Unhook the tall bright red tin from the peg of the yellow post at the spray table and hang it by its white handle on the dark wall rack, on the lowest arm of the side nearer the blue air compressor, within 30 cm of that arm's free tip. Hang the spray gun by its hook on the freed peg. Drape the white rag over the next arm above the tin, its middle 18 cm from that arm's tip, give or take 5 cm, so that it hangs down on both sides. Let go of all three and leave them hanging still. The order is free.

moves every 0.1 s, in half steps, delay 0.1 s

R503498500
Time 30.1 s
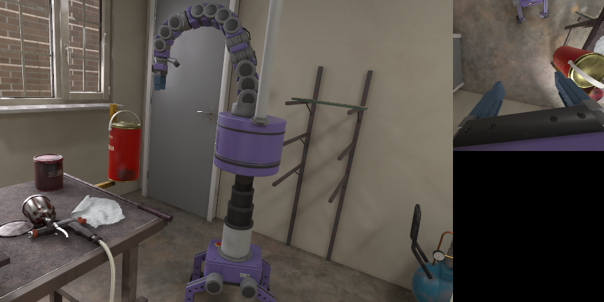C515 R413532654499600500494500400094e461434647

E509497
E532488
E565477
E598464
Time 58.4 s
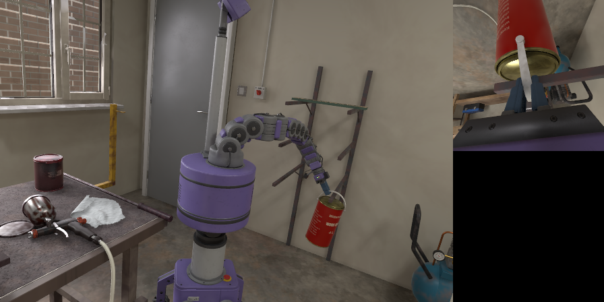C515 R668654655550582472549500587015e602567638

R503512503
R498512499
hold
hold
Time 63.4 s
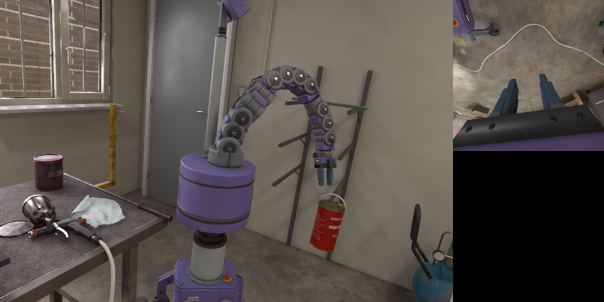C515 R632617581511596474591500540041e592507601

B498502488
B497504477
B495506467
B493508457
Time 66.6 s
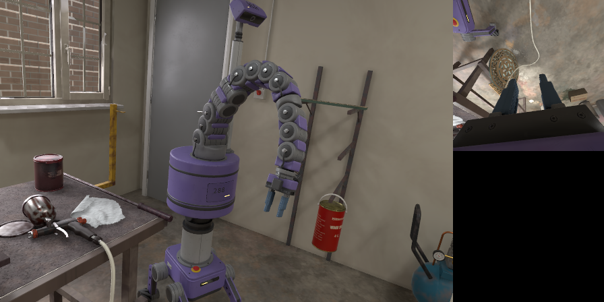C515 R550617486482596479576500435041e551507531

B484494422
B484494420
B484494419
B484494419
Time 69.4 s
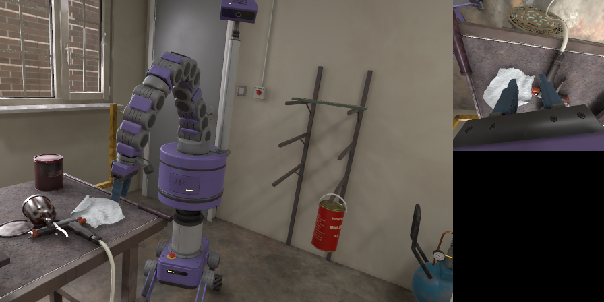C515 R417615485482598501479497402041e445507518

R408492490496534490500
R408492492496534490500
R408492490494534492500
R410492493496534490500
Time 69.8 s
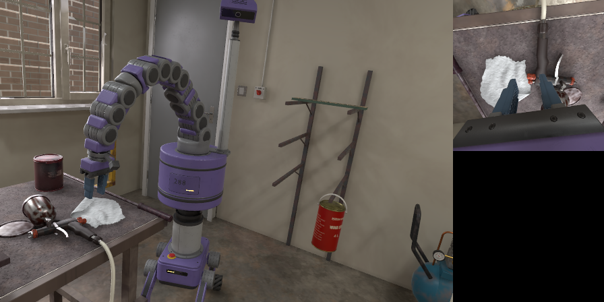C515 R397614483490600502455497411041e424510518

R410492489496532490500
R418504485496528492500
R428512479496522494500
R446528471498514498500
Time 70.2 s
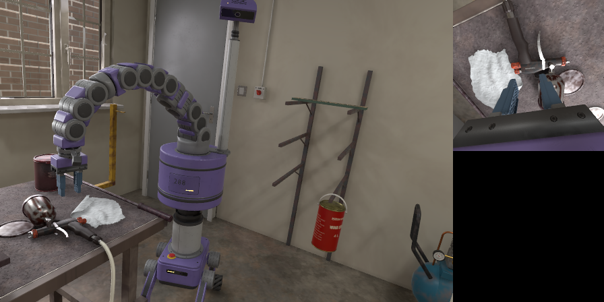C515 R378614480498600501435500424041e407516519

R463536463498508500500
R481536466
R488524476
R498512488
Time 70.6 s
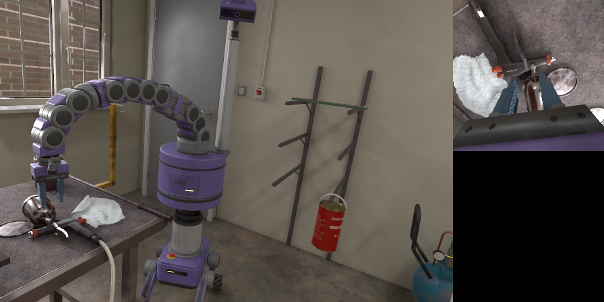C515 R368621473500600500430500429041e399529515

hold
hold
hold
R502498502500500500500
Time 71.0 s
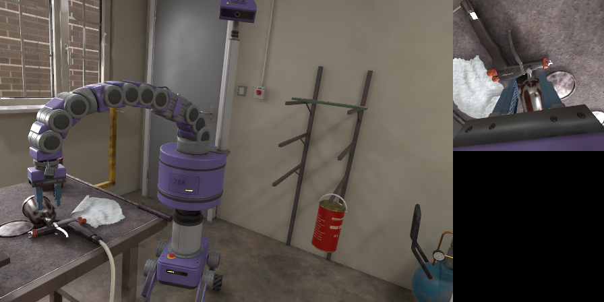C515 R367623471500600500430500429041e398532514

hold
R504496500
R504496500
hold
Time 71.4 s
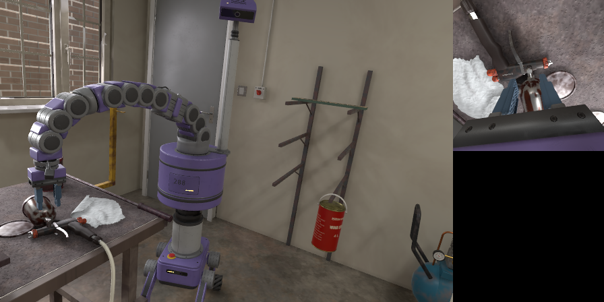C515 R367623471500600500430500429041e398532514

hold
hold
R502512498500500500496
R502528496500500500490
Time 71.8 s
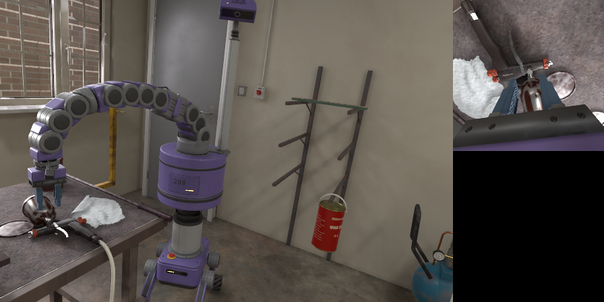C515 R367623471500600500430500429041e398532514

R504542494
R504546494
R502544496500498502500
R500538498
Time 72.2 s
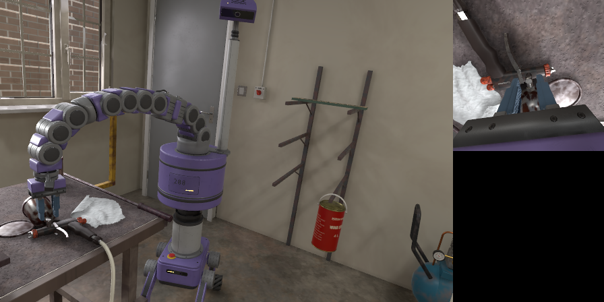C515 R368633470500600500430501428031e398539511

R502530500
R502524502
R502512502
hold
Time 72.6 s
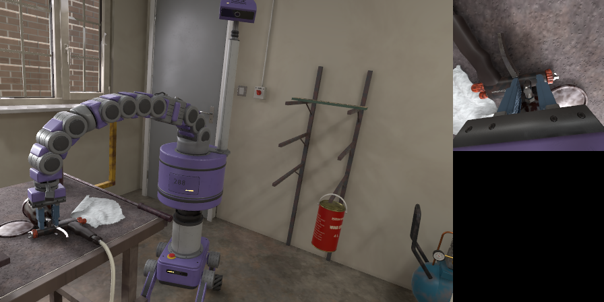C515 R368640469500600500431500428031e397544510

R502498502500500500469
hold
hold
hold
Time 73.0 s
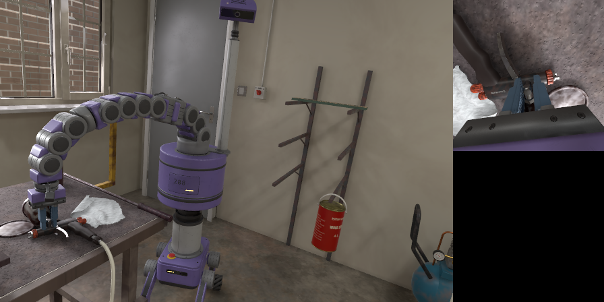C515 R368640469500600500431500428017e397545510

hold
hold
hold
hold
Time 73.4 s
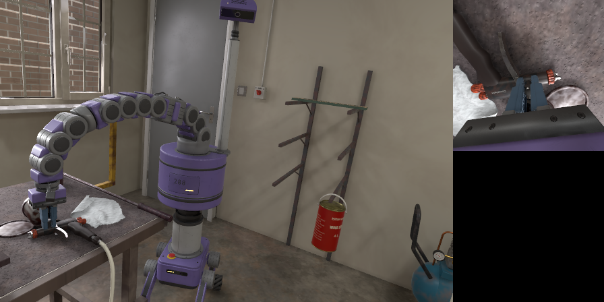C515 R368640469499600500431499428013e397545510

R500476500
R500454500
R502430502
R502416506
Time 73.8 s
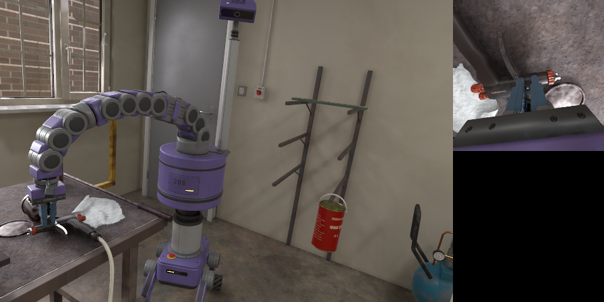C515 R367635469500600500431499428013e398542511

R504414512504500500500
R506420526510502504500
R511428550516502510500
R519432572522502514500
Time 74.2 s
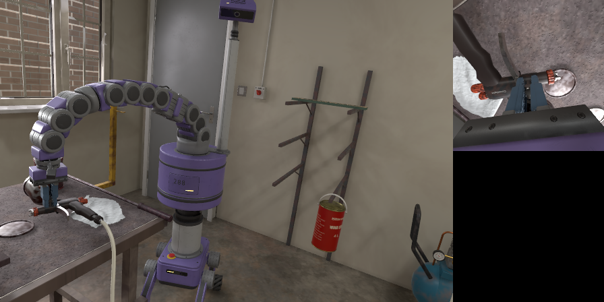C515 R368620473497600503430500429013e400530513

R524436594530504518500
R524436604534504521500
R524434610534504523500
R524434610536504523500
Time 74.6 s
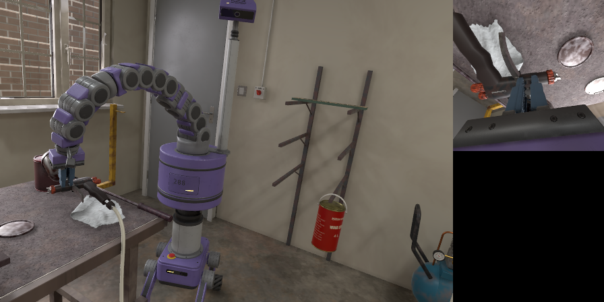C515 R372609493483596523428503431013e411515517

R526434610536504523500
R526436610538504521500
R524432610538502523500
R526436612538502523500
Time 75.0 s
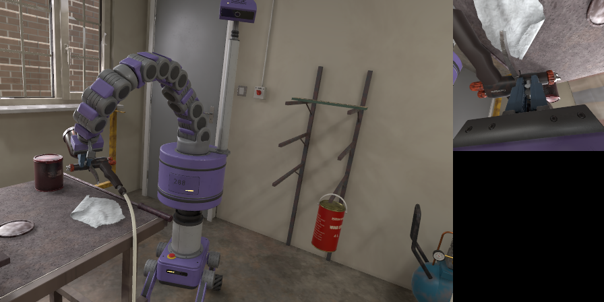C515 R378596516469584545424507435013e425505521

R526432608536504525500
R526432610538504525500
R526432608538502525500
R526432608540504523500
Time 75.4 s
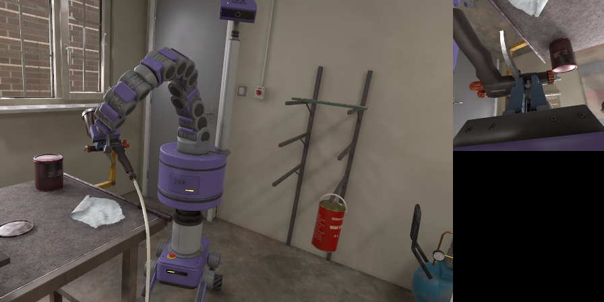C515 R383584539457565563421508439013e441502524

R528432608540504523500
R528430606538504525500
R530430611540504527500
R528430606540504525500
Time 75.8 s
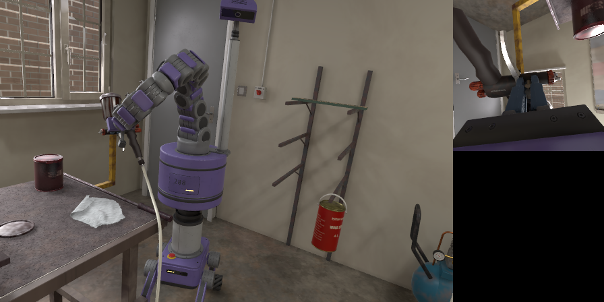C515 R388572562451541577418508444013e456504528

R526434596536504523500
R523440584532502521500
R517454562528502516500
R511466544522502510500
